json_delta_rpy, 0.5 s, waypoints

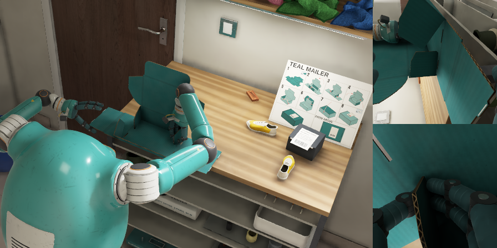R 546 -97 899, -10 6 -99, 50 87 0, 0, tips 0 -17 144, 12 -1 144, -12 1 145. L 449 237 932, 24 -94 -24, -5 24 -97, 126, tips 0 75 146, 12 -74 147, -12 -74 147. Base. Camera -824 -768 2261, 70 32 -64, 46 -89 6

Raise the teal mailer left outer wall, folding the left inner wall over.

{"right": {"position": {"x": -0.3, "y": -3.5, "z": -16.1}, "rotation": {"roll": 0.2, "pitch": 1.0, "yaw": -0.4}, "thumb": {"thumb_x": 0.0, "thumb_y": 5.5, "thumb_z": -1.3}, "index": {"index_x": 0.0, "index_y": -0.1, "index_z": -0.1}, "middle": {"middle_x": 0.0, "middle_y": -4.9, "middle_z": -0.6}}, "left": {"position": {"x": -8.7, "y": -15.8, "z": 35.0}, "rotation": {"roll": 11.9, "pitch": -12.6, "yaw": -6.4}, "thumb": {"thumb_x": 0.0, "thumb_y": -0.6, "thumb_z": -0.1}, "index": {"index_x": 0.0, "index_y": 0.8, "index_z": -0.3}, "middle": {"middle_x": 0.0, "middle_y": 0.8, "middle_z": -0.3}}, "base": {"forward": 0.3, "left": 0.0, "turn_left": 0.0}}
